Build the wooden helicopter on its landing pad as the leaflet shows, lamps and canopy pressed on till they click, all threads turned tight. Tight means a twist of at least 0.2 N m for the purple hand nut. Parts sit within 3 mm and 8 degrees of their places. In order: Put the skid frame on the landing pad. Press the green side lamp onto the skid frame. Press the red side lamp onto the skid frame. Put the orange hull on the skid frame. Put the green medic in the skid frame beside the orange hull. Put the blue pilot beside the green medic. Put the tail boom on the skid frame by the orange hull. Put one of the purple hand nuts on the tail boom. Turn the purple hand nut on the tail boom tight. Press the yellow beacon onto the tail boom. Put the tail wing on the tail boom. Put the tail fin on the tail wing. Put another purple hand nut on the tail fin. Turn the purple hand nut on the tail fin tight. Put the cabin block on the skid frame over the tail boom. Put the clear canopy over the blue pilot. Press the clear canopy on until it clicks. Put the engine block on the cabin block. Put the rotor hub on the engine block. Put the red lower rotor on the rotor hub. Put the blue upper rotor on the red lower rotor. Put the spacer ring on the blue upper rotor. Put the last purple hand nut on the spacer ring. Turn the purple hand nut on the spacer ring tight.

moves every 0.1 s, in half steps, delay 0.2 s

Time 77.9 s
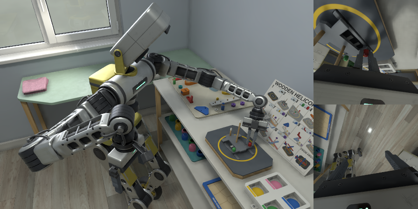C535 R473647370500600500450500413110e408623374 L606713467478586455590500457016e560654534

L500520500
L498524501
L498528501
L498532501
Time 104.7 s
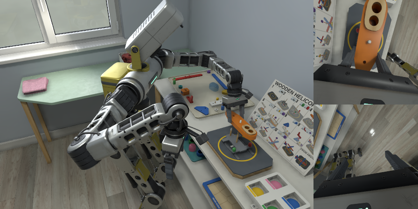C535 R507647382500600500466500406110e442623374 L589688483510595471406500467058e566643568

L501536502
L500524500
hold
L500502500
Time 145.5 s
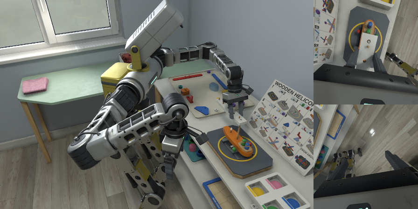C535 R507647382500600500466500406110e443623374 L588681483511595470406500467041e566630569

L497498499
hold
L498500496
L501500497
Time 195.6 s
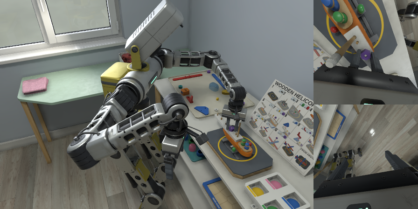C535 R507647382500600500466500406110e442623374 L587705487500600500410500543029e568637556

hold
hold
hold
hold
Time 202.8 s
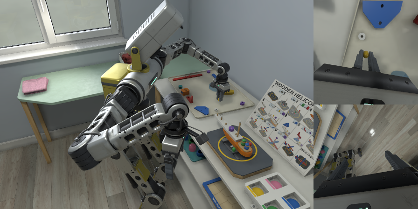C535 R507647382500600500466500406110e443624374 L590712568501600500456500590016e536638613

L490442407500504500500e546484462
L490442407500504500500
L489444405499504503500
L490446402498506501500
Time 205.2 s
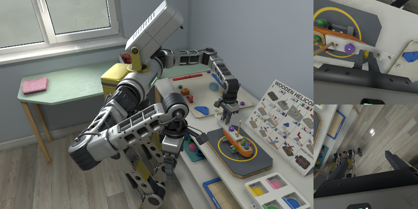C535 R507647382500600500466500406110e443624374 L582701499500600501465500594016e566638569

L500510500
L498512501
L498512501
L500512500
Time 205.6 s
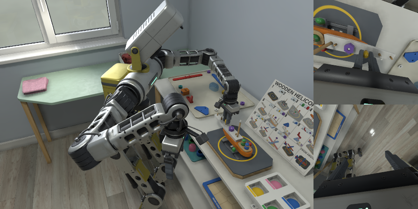C535 R507647382500600500466500406110e443624374 L583702499501600501465500594016e566639569

hold
L500504500
L500504500
hold
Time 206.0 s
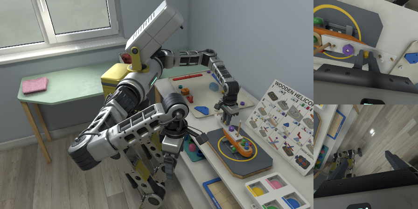C535 R507647382500600500466500406110e443624374 L583704499500600501465500594016e566640568

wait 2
L500500500
L500502500
L501504497
L501508497
L502512495
L504516494
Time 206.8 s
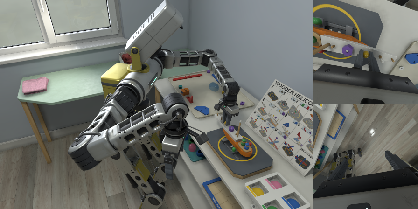C535 R507647382500600500466500406110e443624374 L583705499500600501465500594016e566640568

L503520492
L505524491
L504528489
L505532487
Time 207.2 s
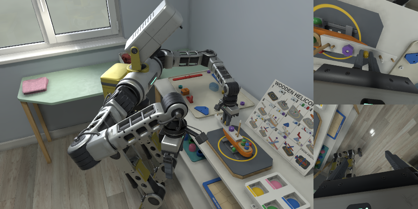C535 R507647382500600500466500406110e443624374 L583705499500600502465499594016e566640567

L504502498500500500500
L502502499498500501500
hold
L503502496
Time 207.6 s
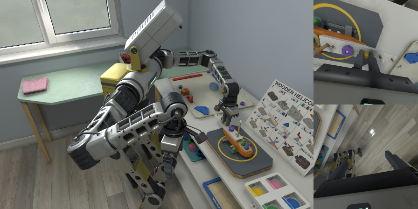C535 R507647382500600500466500406110e443624374 L583705499500600503465498594016e566641567

hold
R503502501 L504502498
L502502499497500499500
R499500498 L503502496496500497500
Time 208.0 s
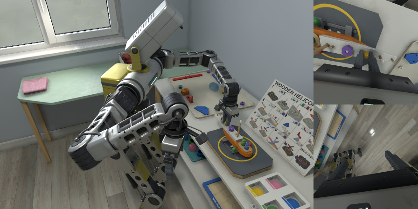C535 R507647382500600500466500406110e443624374 L583705499500600502465498594016e566641567

R499500498 L503500496499500498512
hold
hold
hold
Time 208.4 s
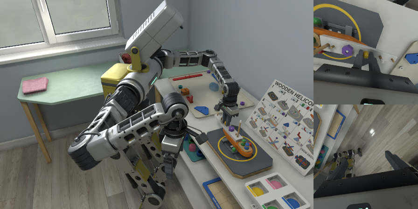C535 R507647382500600500466500406110e443624374 L583705499501600501465499594028e566641568

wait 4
L498502501
hold
hold
hold
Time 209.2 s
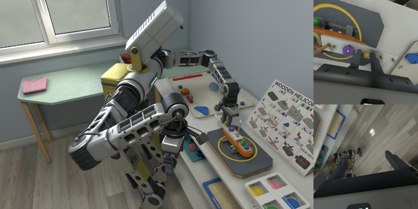C535 R507647382500600500466500406110e443624374 L583705499501600501465499594028e566641568

L500482500
L499464503
L496446515500494500500
L492440529500484500540
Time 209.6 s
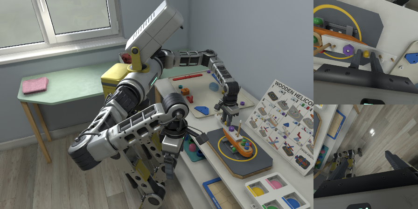C535 R507647382500600500466500406110e443624374 L583703499501600501465499594028e566640568

L487460551500464500540
L480488568500446500540
L477506576498438501523e470496575
L477512576498438501500
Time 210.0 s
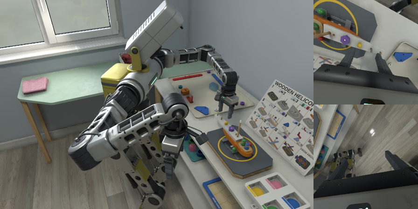C535 R507647382500600500466500406110e443624374 L581694507501600501448500585070e565636575

L479516575500436500500
L481522574500436500500
L487526573501436502500
L493528575501438502500
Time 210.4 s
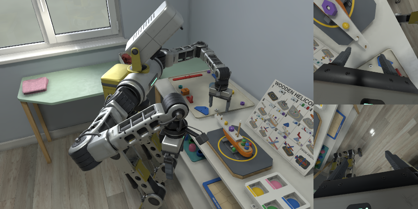C535 R507647382500600500466500406110e443624374 L576696523501600500415501553084e557636591

L499528574500438500500
L499528574500436500500
L492526573500436500500
L482524571500438500500e446490544
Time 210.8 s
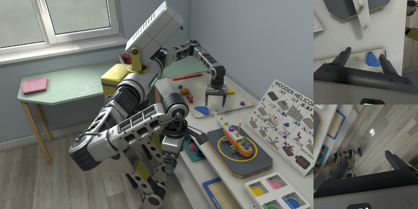C535 R507647382500600500466500406110e443624374 L575702539501600500400501509084e548638603

L471524568500438500500
L467522563500440500500
L468520554500448500500
L474516542500458500500
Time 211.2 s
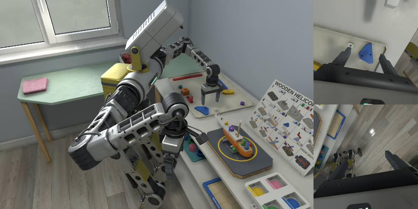C535 R507647382500600500466500406110e443624374 L570707554500600500407500463084e536637613

L479512530500470500500
L487506520500482500500
L494502510500492500500
hold
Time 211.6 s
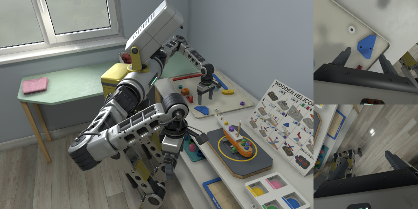C535 R507647382500600500466500406110e443624374 L565711562501600500421500439084e526635619

hold
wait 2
L500514500501500502500
L500532500
L498548501
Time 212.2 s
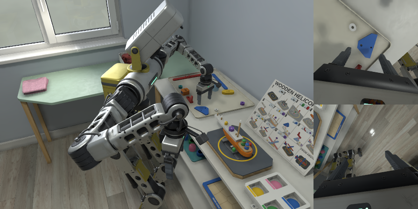C535 R507647382500600500466500406110e443624374 L564711563501600500422500437084e525635620

L498556501
L498552501
L500542500
L500530500
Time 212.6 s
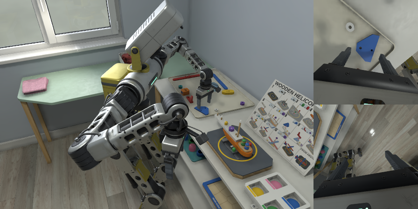C535 R507647382500600500466500406110e443624374 L564720563500600500422500437084e527637618

L500522500
L500512500
hold
hold
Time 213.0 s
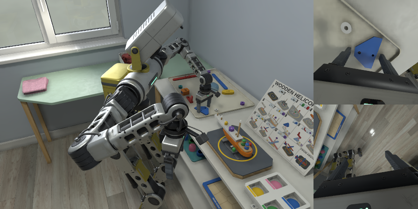C535 R507647382500600500466500406110e443624374 L564727563500600500422500437084e530639617

L500500500500500500460
L500500500500500500460
L500500500500500500460
L500500500500500500490
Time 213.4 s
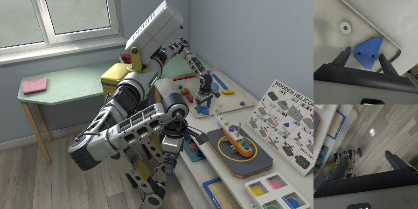C535 R507647382500600500466500406110e443624374 L564727563500600500422500437079e530639617

L500500500500500500490
L500500500500500500490
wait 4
L502482499
L504462496500502500500
L514446484500512500500
L525440474500526500500
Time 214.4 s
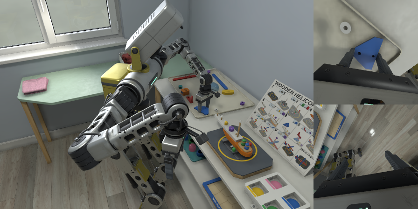C535 R507647382500600500466500406110e443624374 L564726563500600500422500437063e530639617

L532442466501544502500
L534450461500556500500
L531454458500564500500
L526454458500566500500e539492474
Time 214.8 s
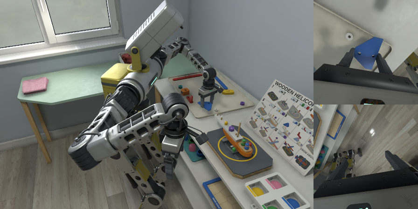C535 R507647382500600500466500406110e443624374 L569714558500600500412500452063e532638616

L523452455500566500500
L515452454500564500500
L506452453500564500500
L500454451500564500500
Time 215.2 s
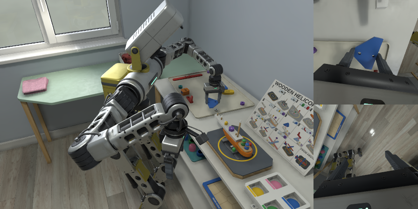C535 R507647382500600500466500406110e443624374 L575704549500600500400500498063e540637610

L498460445500566500500
L496470442500566500500
L498482436500566500500
L500492433500564500500e542494450
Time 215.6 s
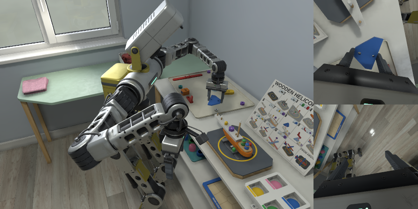C535 R507647382500600500466500406110e443624374 L575695539500600501410500545063e547635604

L505498433498562501500
L508502436498560501500
L512504443500552500500
L512508452499538498500
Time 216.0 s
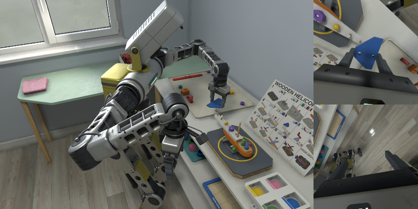C535 R507647382500600500466500406110e443624374 L575692525500600501441500581063e556635593

L508516471499520498500
L503522487
L501516497
hold
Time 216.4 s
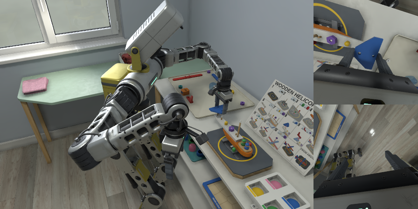C535 R507647382500600500466500406110e443624374 L577694515500600500467500594063e561636584

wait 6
L499500498
L499502498
L499506498
L500510500
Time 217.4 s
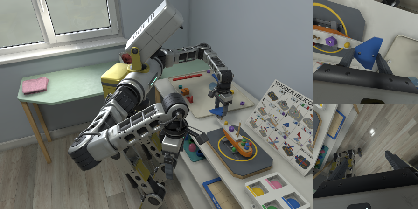C535 R507647382500600500466500406110e443624374 L577696514501600500466500594063e561637584

L500512500
L500512500
L498512501
L498512501
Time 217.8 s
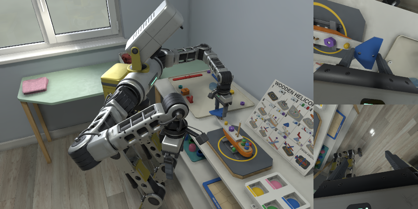C535 R507647382500600500466500406110e443624374 L578698514501600500466500594063e561638584

L500512500
L500512500
L500512500
L500512500
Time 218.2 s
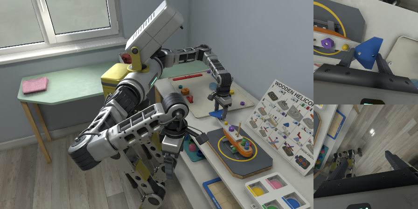C535 R507647382500600500466500406110e443624374 L577701514501600500466500594063e561639584

L500512500
L500516500
L502498499
hold
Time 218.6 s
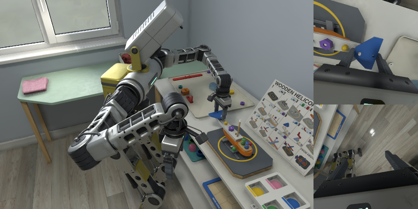C535 R507647382500600500466500406110e443624374 L577702515501600500466500594063e561639584

L501498497
hold
hold
hold
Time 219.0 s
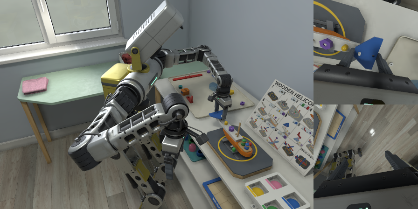C535 R507647382500600500466500406110e443624374 L577702514501600500466500594063e561639584

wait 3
L498500501
L497500499500502500500
hold
L500500496
L503502496
hold
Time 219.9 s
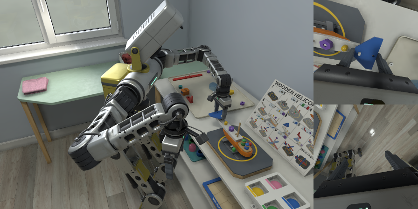C535 R507647382500600500466500406110e443624374 L577702514501600500467500594063e561639584

L504500503
L504500503
L502500504
L499500503
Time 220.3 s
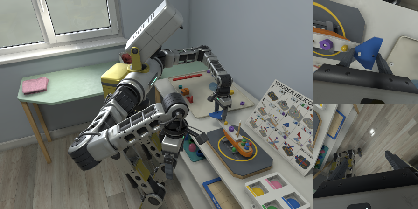C535 R507647382500600500466500406110e443624374 L577702514500600500467500595063e561640583

L497500504
L496502502
L497502499
L499504498
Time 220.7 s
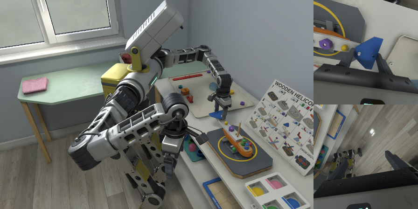C535 R507647382500600500466500406110e443624374 L578702514501600500467500595063e561640584

L501506497
L502510499
L500512500
L500510500
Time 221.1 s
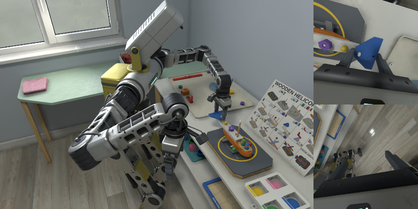C535 R507647382500600500466500406110e443624374 L577703514501600500467500594063e561640584

L500506500
L500504500
L500504500
hold
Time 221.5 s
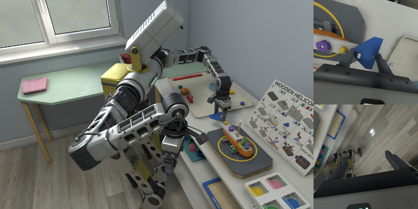C535 R507647382500600500466500406110e443624374 L577705514501600500467500594063e561641584

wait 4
L499500498
hold
hold
L502500499500500500512
hold
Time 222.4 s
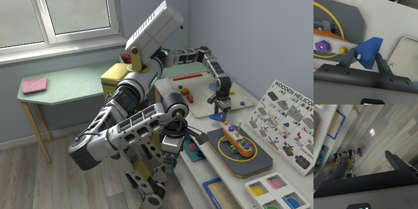C535 R507647382500600500466500406110e443624374 L577705514501600500467500594063e561641583

L500500500
hold
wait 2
L500482500
L499464503500498500500
